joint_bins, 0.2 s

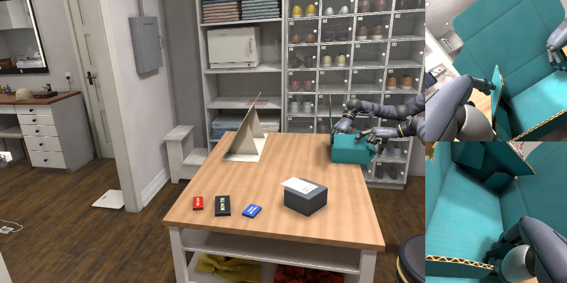R joints 41 27 -35 86 65 -68 -39, 599 -105 858, 16 8 -98, 39 91 13, 0, tips 13 40 123, 20 52 126, 5 52 124, -13 53 121, -27 53 109. L joints 59 44 -85 133 -2 -82 89, 495 91 928, 47 -12 -88, -88 3 -47, 96, tips 15 12 123, 23 -107 124, 6 -106 126, -10 -40 66, -21 -39 60. Torso joints 669. Base. Camera 725 1599 1523, 31 -88 -36, -95 -30 -7

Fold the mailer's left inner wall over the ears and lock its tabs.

128 128 128 128 128 128 128 0 128 128 128 128 128 128 128 128 128 128 128 128 128 128 128 128 128 128 128 128 128 128 255 128 128 128 128 128 128 128 128 128 128 128 128 128 128 128 128 128 128 128
